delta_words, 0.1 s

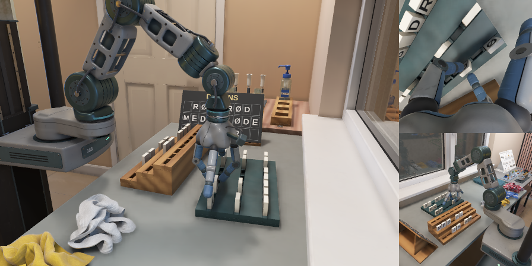R 48 384 740, 0 100 0, -98 0 20, 18, tips 0 -18 157, 124 0 138, 0 19 158, -124 0 138. Base. Camera 449, 0 33 94, 100 -1 0

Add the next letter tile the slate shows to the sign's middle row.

R left 1 down 4 open 1t500500500i500500500m500500500r500500500 B500500500
